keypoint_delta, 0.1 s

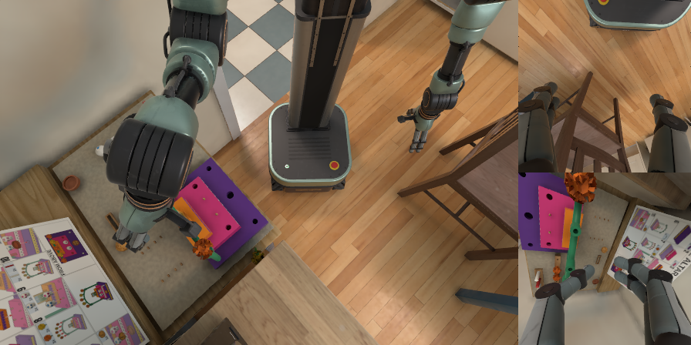R -226 471 61, -42 89 -17, -41 -35 -84, 27, tips 0 -23 146, 12 22 147, -12 21 146. L 504 968 457, 12 99 4, 1 -4 100, 126, tips 0 75 145, 12 -74 147, -12 -74 147. Base. Camera 1592, -6 95 30, 100 7 0

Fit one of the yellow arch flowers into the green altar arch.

R491501525527508485510506497t500500500i500500500m500500500 L500500500500500500500500500 B500500500
